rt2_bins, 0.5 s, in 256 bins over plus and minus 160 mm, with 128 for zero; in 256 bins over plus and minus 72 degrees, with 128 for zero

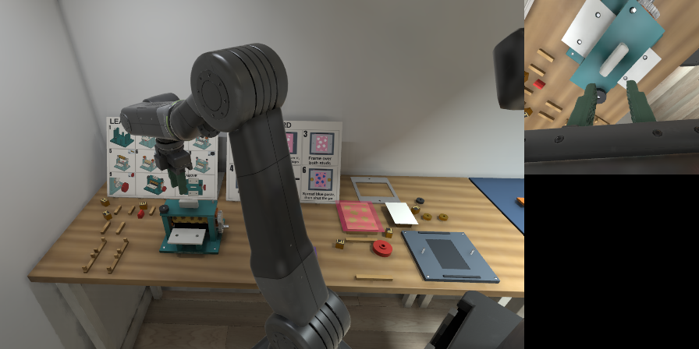R 555 -3 206, 0 0 -100, -100 -4 0, 35. Base. Camera -102 252 693, 63 -54 -56, -65 -76 0

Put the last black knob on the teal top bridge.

0 83 43 116 128 128 154 174 128 128 128
